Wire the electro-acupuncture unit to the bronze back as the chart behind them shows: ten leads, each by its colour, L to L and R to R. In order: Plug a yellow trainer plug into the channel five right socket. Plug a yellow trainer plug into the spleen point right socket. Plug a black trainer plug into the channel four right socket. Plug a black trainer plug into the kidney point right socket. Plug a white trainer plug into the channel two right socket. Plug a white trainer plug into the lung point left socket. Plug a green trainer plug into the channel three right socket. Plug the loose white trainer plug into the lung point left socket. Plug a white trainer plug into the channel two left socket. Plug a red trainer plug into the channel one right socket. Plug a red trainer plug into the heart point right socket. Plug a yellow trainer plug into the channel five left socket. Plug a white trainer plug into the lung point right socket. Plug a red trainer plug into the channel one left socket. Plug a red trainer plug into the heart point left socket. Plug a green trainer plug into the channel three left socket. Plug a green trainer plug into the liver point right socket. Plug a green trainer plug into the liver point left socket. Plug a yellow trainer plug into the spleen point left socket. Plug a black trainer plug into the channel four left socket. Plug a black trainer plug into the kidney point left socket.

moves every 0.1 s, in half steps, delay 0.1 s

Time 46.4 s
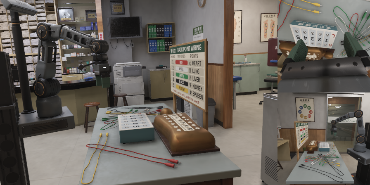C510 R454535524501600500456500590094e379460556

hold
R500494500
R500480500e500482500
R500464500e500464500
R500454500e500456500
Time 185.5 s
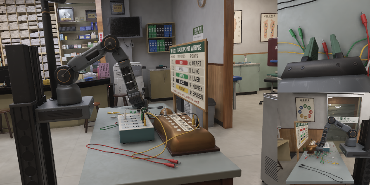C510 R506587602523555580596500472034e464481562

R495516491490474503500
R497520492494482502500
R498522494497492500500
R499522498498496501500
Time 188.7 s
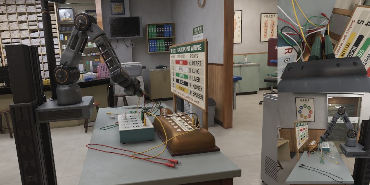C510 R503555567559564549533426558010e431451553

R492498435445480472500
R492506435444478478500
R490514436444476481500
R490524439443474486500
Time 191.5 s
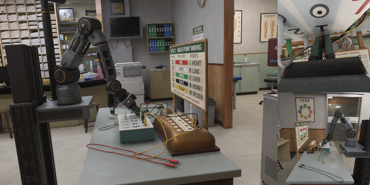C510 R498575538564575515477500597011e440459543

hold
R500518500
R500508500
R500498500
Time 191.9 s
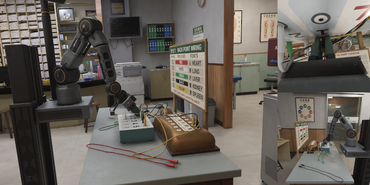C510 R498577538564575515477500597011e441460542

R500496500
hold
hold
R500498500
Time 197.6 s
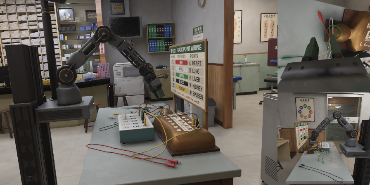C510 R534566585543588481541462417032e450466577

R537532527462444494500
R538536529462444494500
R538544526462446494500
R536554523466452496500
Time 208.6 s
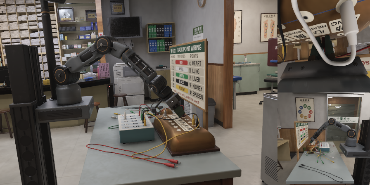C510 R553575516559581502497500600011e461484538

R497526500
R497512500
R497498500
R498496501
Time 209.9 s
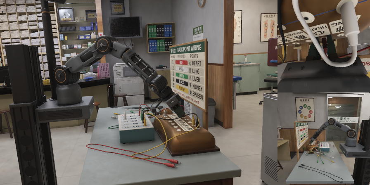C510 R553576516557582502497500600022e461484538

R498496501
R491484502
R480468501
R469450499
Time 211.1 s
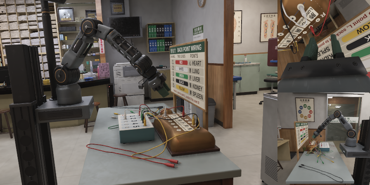C510 R535548529559579516527462588036e443460545

R456494589558532518500
R456502589556530522500
R456508589554530523500
R457516590554530526500
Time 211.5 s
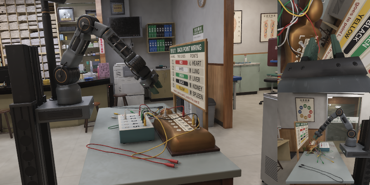C510 R525547548554576535552436557036e437455549

R457522590552530530500
R459530586552528533500
R459536584550526537500
R461544579547526540500
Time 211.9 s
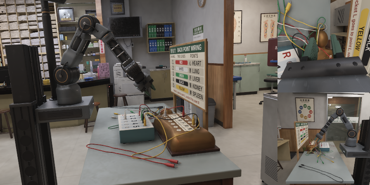C510 R516553567547570553575436517036e437454553

R461552577545526541500
R463564570542526543500
R467574562539526546500
R474584551533526545500
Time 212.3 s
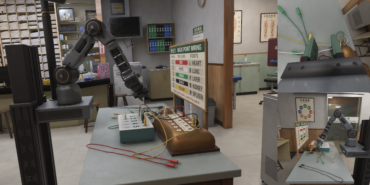C510 R508565583538564567592464483036e445460555

R480586539528524542500
R487574523519518531500
R492556512512512521500
R495536504507508512500
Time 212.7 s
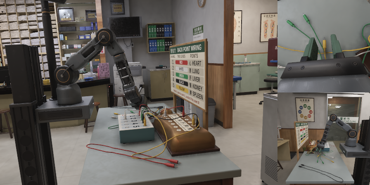C510 R505582591531560573593494465036e458472557

R498524501503504508500
R500512500
hold
hold
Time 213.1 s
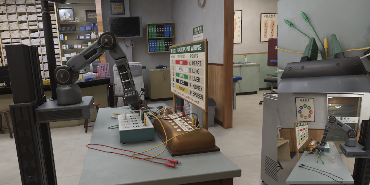C510 R505587591530560574592500462036e461477557

R503504500503506498487
R507510502506510498500
R504516502504508499500
R503520500502504499500
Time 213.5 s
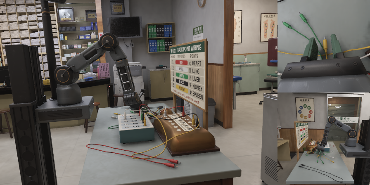C510 R505588591534558574591500458035e462479557

R500522500
R500520500
R500512500
hold
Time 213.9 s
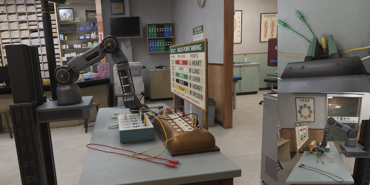C510 R505593591535558574590500457023e464483556

hold
R500500500500500500477
hold
hold
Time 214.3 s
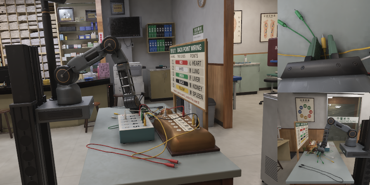C510 R505593591535558574590500457023e465483556

hold
hold
hold
hold
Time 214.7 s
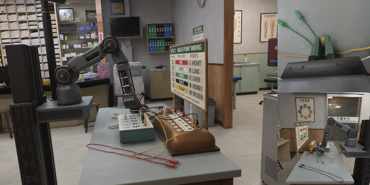C510 R505593591535557574590500457011e465483556

hold
R500482500
R499458498499498498500
R499428493493492485500
R499408483484484470500
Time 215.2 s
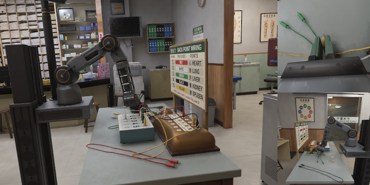C510 R505589591535558574590499457011e462479557

R494398464475478459500
R489398447469474451500
R487410432463474450500
R485424420460476453500
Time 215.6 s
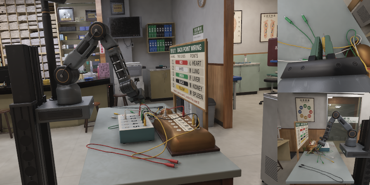C510 R504567584542559569590466474011e447462555

R483438411457478455500
R481448405454478458500
R479458399449478461500
R480466394446478464500
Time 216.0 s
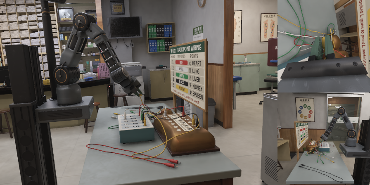C510 R500553565552564557575434505011e429451551

R479474389444478468500
R477480388442478475500
R476488386440476479500
R475494385441474483500
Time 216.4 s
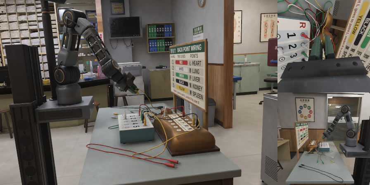C510 R495546541561570538553429546011e418446550

R474504383440470489500
R474514383439468494500
R473526386442466500500
R474536390444462504500
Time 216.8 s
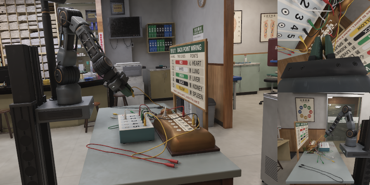C510 R489547516562577518533454583011e415446545

R476552402451458509500
R478564415456456512500
R484568438467462513500
R489566463479470512500
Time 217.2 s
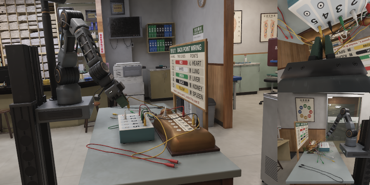C510 R483557495554584506505490599011e420451535

R492550483489478509500
R496530495497488505500
R499514498
R500504500
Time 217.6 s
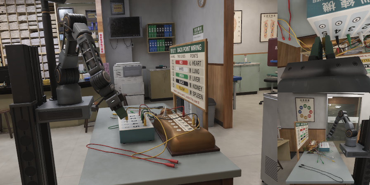C510 R481568490547588506488500599011e425457527

R500500500500500500500
hold
R500502500
R500512500
R499520498
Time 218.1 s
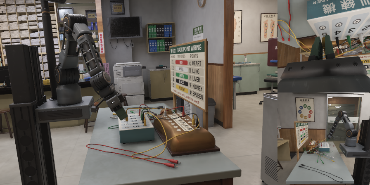C510 R482568490547588506488500599011e425457527

R499520498
R499516498
R500516500
R500514500
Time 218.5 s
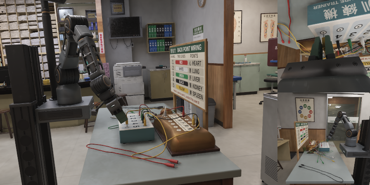C510 R481572490547588506488500599011e427459525

R500508500
hold
hold
R500514500
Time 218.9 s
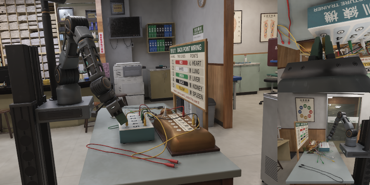C510 R481574490547588506488500599011e428460524

R500524500
R500526500
R500528500
R500522500
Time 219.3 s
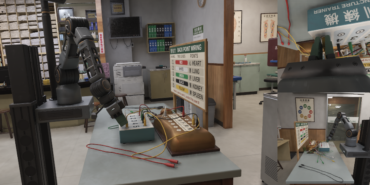C510 R481576490548588506488500599011e429462522

R500518500
R500508500499500506500
R500498500
R500496500
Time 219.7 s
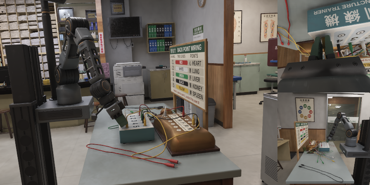C510 R481576490548587506488500599011e429462522

hold
hold
R500498500
R500502500500500500511
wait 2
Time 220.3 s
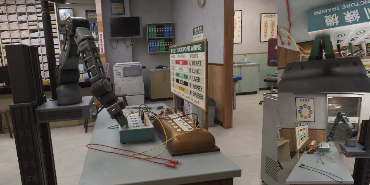C510 R481576490547588506488500599011e429462523

hold
hold
R500500500
R499496498
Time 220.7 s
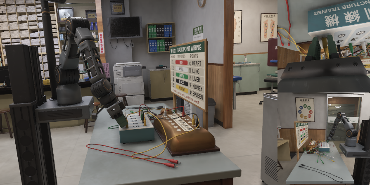C510 R481577490547588506488500599022e429462523

R492482499
R483464498
R475444497
R469432499502502499514
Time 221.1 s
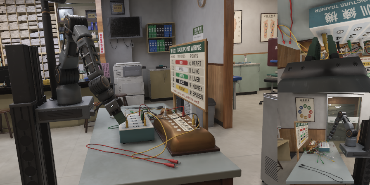C510 R479571490547588506488500599022e426459524

R470428516512512498500
R474430541524522501500
R475448584539528510500
R477470623549528517500
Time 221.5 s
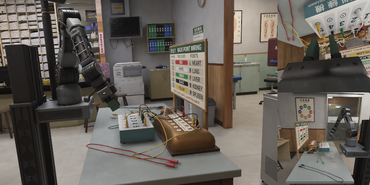C510 R472556496547588511499488599032e416450534

R479488641553524525500
R479500644553518532500
R478510645549510540500
R478518645546504545500
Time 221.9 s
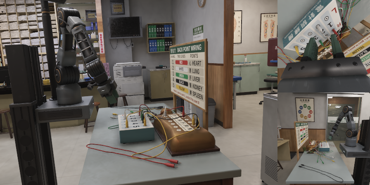C510 R468554526533586538521454586036e413446545

R477522641539498553500
R476528637534494559500
R475532630525488564500
R474536622517482566500
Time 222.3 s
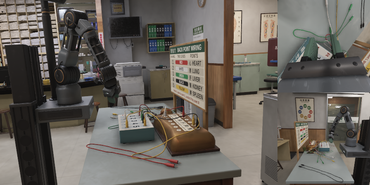C510 R463559556498580561541445573036e421448547

R475544614507480566500
R479552606498478565500
R482562596488478563500
R482570583482480558500
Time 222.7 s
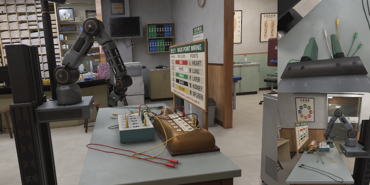C510 R458569580452566558551467579036e443458554

R484572561480486549500
R490566539483492539500
R495550519487498526500
R498532507493500513500
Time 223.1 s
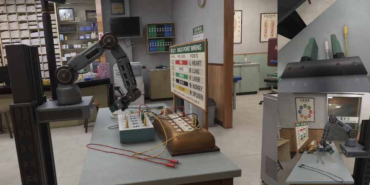C510 R455584592427552545550496587036e461477566

R498514501
hold
R500500500
R500500500500500500500
R500502500500500500489
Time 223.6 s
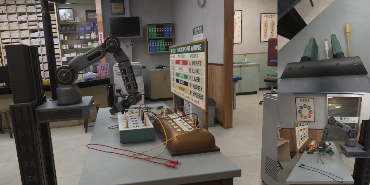C510 R455586592425550544550500586036e464482568

R503512500
R504522502
R503526500
R500524500
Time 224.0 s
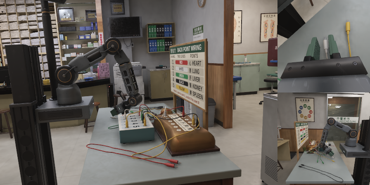C510 R456590592425550544550500586025e465484568

R500522500
R500518500
R500512500
R500504500
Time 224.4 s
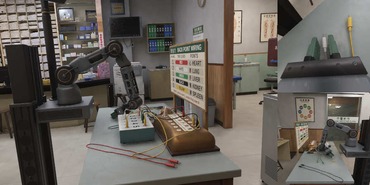C510 R456594592425550544550500586025e467488568

hold
R500502500500500500475
hold
hold
hold
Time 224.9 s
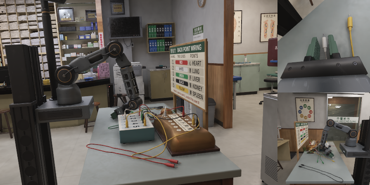C510 R456594592425550544550500586023e468489568

hold
hold
hold
hold
R498482501
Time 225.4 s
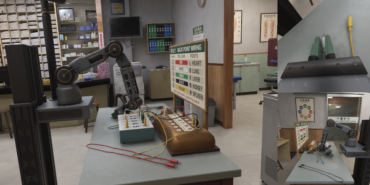C510 R456594592425550544550500586011e468489568

R502460499499500496500
R512434493499498483500
R529416482500496464500
R554412465499498447500
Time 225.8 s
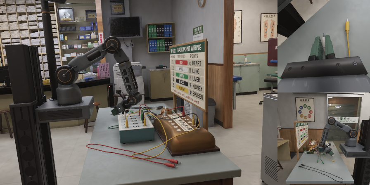C510 R457586591428554543550497587011e463480568

R580418449497500438500
R598430437493502437500
R607442433492502438500
R612452426488500440500
